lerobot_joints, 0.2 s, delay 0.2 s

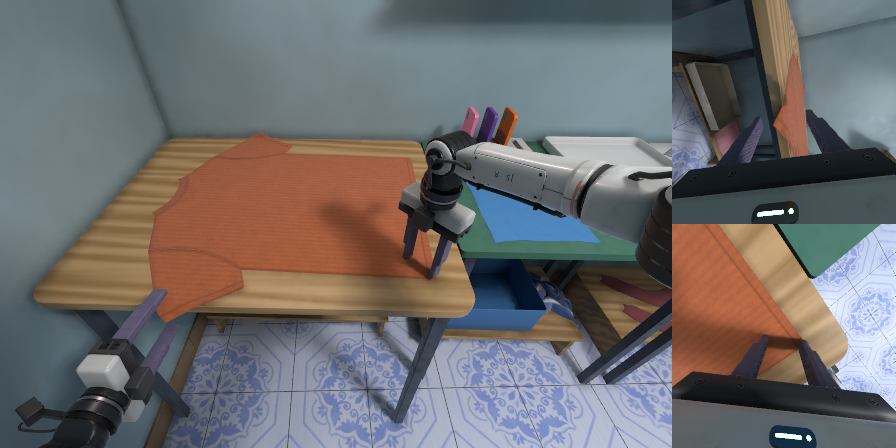R joints 85 15 -102 49 -85 77 -100, 606 -160 821, 0 0 -100, -73 -69 0, 58. L joints -29 17 7 111 18 -4 90, 473 343 803, 98 0 -20, 20 0 98, 80. Torso joints 357. Base. Head 2 42. Camera 154 3 1332, 74 3 -67, 4 -100 0
{"right_j1.pos": 84.7, "right_j2.pos": 15.5, "right_j3.pos": -102.1, "right_j4.pos": 49.0, "right_j5.pos": -84.9, "right_j6.pos": 76.7, "right_j7.pos": -100.0, "right_grip.pos": 45, "left_j1.pos": -28.9, "left_j2.pos": 17.1, "left_j3.pos": 6.8, "left_j4.pos": 110.5, "left_j5.pos": 18.4, "left_j6.pos": -4.3, "left_j7.pos": 90.1, "left_grip.pos": 63, "t1.pos": 356.6, "forward.pos": 0.0, "left.pos": 0.0, "turn_left.pos": 0.0, "pan.pos": 2.2, "tilt.pos": 42.1}

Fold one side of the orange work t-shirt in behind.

{"right_j1.pos": 84.5, "right_j2.pos": 15.4, "right_j3.pos": -102.1, "right_j4.pos": 48.7, "right_j5.pos": -84.9, "right_j6.pos": 76.5, "right_j7.pos": -100.2, "right_grip.pos": 45, "left_j1.pos": -28.3, "left_j2.pos": 17.1, "left_j3.pos": 6.8, "left_j4.pos": 110.2, "left_j5.pos": 18.5, "left_j6.pos": -4.7, "left_j7.pos": 90.1, "left_grip.pos": 63, "t1.pos": 356.6, "forward.pos": 0.0, "left.pos": 0.0, "turn_left.pos": 0.0, "pan.pos": 2.2, "tilt.pos": 42.1}
